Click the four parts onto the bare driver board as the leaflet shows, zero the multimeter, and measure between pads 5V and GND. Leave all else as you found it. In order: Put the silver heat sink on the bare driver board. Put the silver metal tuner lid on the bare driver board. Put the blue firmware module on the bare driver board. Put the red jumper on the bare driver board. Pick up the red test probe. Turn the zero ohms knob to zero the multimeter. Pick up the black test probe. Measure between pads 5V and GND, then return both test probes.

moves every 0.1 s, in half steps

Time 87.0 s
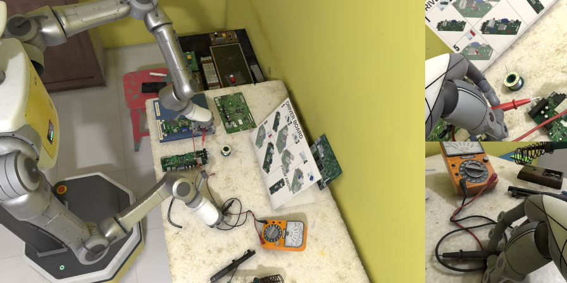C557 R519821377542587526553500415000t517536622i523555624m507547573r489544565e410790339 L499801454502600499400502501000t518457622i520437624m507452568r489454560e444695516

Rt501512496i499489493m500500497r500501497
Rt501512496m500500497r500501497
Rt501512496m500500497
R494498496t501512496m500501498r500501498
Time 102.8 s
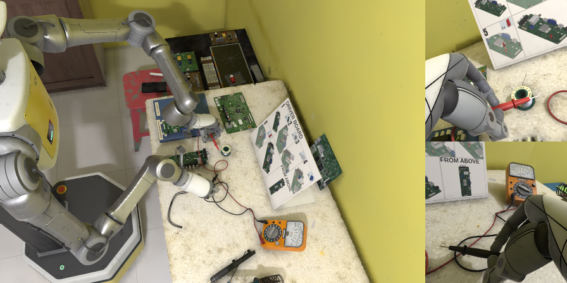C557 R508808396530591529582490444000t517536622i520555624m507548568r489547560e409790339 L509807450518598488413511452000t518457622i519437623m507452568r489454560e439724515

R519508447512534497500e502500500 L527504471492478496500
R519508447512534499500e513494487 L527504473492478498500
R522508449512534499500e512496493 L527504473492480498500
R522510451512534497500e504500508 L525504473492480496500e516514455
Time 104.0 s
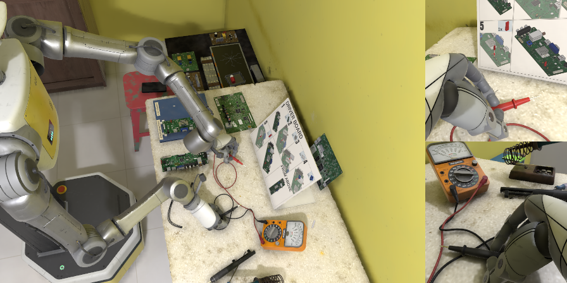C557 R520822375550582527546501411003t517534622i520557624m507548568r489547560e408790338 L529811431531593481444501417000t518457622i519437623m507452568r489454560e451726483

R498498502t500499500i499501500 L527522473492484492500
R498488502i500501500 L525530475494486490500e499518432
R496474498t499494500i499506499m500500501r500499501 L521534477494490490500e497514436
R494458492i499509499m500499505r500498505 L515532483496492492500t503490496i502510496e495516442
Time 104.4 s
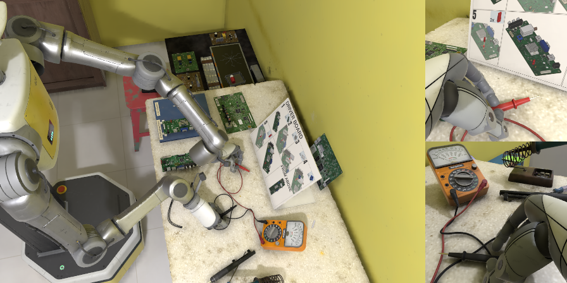C557 R519818374550582527546501411008t516530622i519561624m507548569r489546561e408790338 L535818426538590479452500412000t518457622i519437623m507452568r489454560e451730469

R487450481t500497500r500499505 L508526492498494494500t501495498i501505498e494514456
R478448465t499496500i499507500m500499508r500499506 L502516496t500501500i499500500e493512472
R480462467t499493500i499508500m500500506r500499505 L498506500i500499500
R489482486t499490501i499510500m500500506r500498505
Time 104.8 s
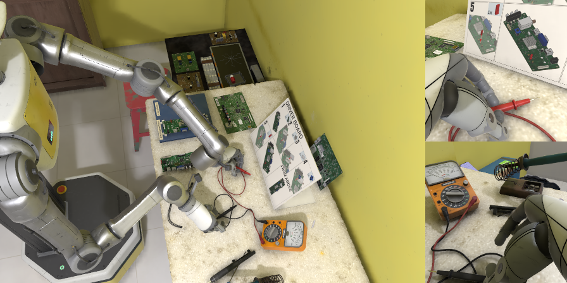C557 R516809368550582527546501411019t515524622i518572624m507547577r489544568e406790333 L536821424540590480454500411000t518459622i519435624m507452568r489454560e450732463

Rt498489504i499510500 Lt500501500i500499500
Rt498488507i499510501 Li500498500
Rt497487510i499510505r500500501 Lt499506500i499495500m500500501r500501501
Ri500509507 Lt498511500i499492500m500501506r500502505
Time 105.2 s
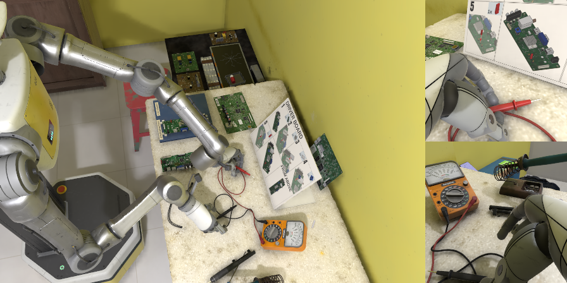C557 R516809368550582527546501411042t512508632i516586627m507547580r489543571e406790333 L536822425540590480454500411005t517463622i518431624m507452569r489454561e450732463

Rt499496504i500507506 Li499494500m500502508r500503507
Rt500500501 L496498502i500498500m500501508r500502507
R498498502t501502500 L496498504i500501500m500500506r500500506
Rt501502499
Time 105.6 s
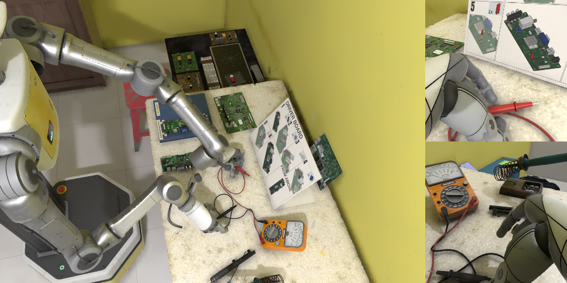C557 R516809368550582527546501411045t512508634i516591632m507547580r489543571e406790333 L536822425540590480454500411014t516470622i518428624m507453579r489457570e450732464

Rt501502498
Rt501502497 Lm500500501r500500501
R494492494t501502497
R481476471 L498496500
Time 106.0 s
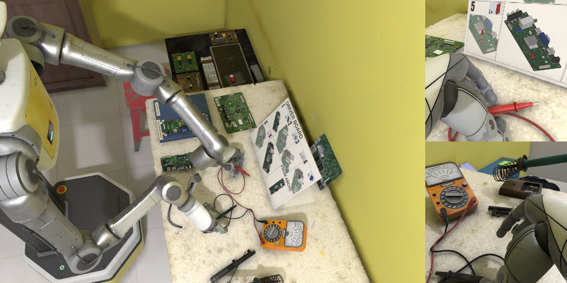C557 R515808367550582527546501411042t512511630i516591632m507547580r489543571e405790333 L536822425540590480454500411014t516471622i518428624m507453580r489456571e450732464

R467462445 L498490500
R463456434e472494449 L496478500
R461454434e471490445 L494464504t500502500i500498500
R461454434 L489448513t499505500i499495500
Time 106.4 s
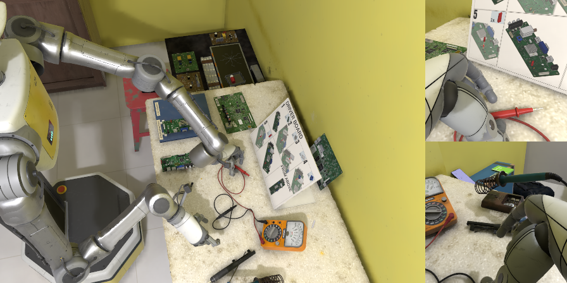C557 R507799353550582527547501411041t513511630i516591632m507547580r489543571e399788322 L535816425540589480454501411015t516472622i518427624m507453580r489456571e451729467

R463456436 L479436521t499508500i499492500
R465458440 L468432534t498510502i499490501
R467462445498500500500 L460432540t498511505i499489505
R476472461e486488467 L458436542t497512508i499491507
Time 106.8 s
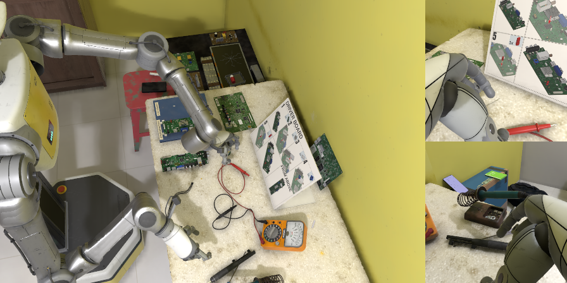C557 R500791340550582527547500412041t513511630i516591632m507547580r489543571e392786313 L528802432540589480454501411035t514484626i516413628m507453580r489456571e453719482

R487482477 L462444538t498507505i500494505
R494492490 L473458527
L483474517
L490488508
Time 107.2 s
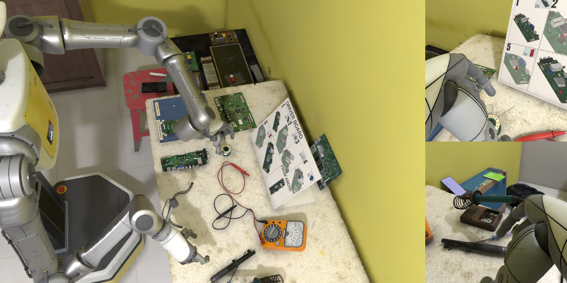C557 R499790337550582527547500412041t513511630i516591632m507547580r489543571e390785310 L522794437540589480454500411041t513489630i516410631m507453580r489456571e453712492

hold
hold
hold
hold
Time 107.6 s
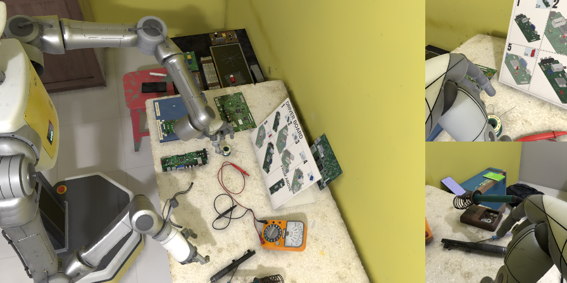C557 R499790337550582527547500411041t513511630i516591632m507547580r489543571e390785310 L522794437540590480454500411041t512489630i516410631m507453580r489456571e453711492

hold
hold
hold
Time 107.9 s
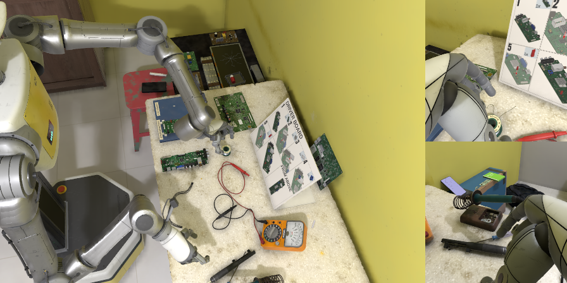C557 R499790338550582527547500411041t513511630i516591632m507547580r489543571e390785310 L522794437540590480454500411042t512489630i516410631m507453580r489456571e453711492

R498496500
hold
hold
R498498502
done
